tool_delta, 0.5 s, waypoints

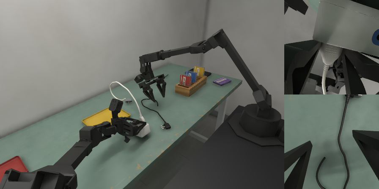R 58 447 774, 29 89 -34, -72 -2 -69, 66. L -27 463 601, 76 26 60, -65 27 71, 31. Camera 532, -3 48 88, 100 5 0

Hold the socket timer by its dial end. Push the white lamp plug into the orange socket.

R501483501501500501500 L500500500500500500495
